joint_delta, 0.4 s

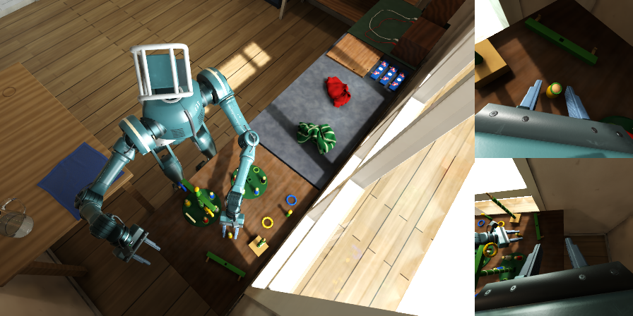R joints 49 70 -7 99 -98 92 -2, 493 -441 327, 63 20 -75, 31 -95 0, 46. L joints 65 -3 -77 57 -125 48 10, 593 -154 30, 42 -49 -76, -77 -64 0, 46. Torso joints 339. Base. Camera 735 -302 1322, -30 32 -90, 67 74 4

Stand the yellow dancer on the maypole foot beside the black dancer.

L500500500500499499501460
